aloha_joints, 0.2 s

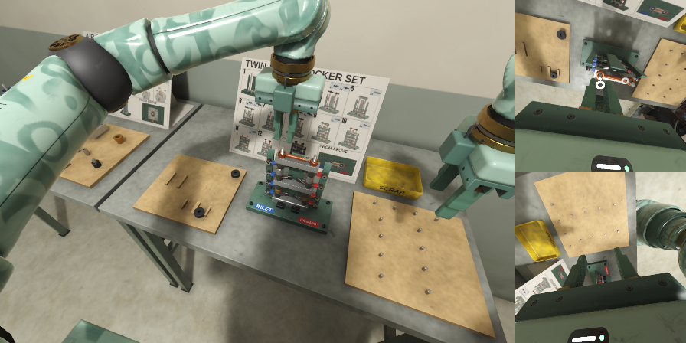R joints 91 46 -69 111 143 -137 31, 444 -210 225, 0 0 -100, -100 7 0, 50. L joints 102 18 -81 82 138 -126 -76, 517 71 242, 0 0 -100, -8 -100 0, 15. Torso joints 335. Base. Camera 145 22 522, 66 19 -72, 27 -96 0
[1.773, 0.319, -1.411, 1.429, 2.403, -2.207, -1.322, 0.13, 1.584, 0.800, -1.204, 1.942, 2.501, -2.384, 0.536, 0.46, 0.335, 0.000, 0.000, 0.000]

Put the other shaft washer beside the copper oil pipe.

[1.753, 0.324, -1.409, 1.436, 2.381, -2.197, -1.329, 0.12, 1.584, 0.799, -1.204, 1.942, 2.501, -2.384, 0.536, 0.46, 0.335, 0.000, 0.000, 0.000]
